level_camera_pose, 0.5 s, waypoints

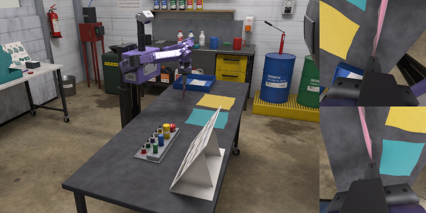R 164 600 1780, 0 100 0, 100 0 -9, 3. L 183 601 1980, -1 100 0, -100 -1 10, 3. Base. Camera 817, -1 40 92, 100 2 0
R541650695500600500600500491003 L546650745499600500400499510003 B500500500

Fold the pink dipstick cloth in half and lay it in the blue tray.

R541650695500600500600500491005 L546650745499600500400500510006 B500500667
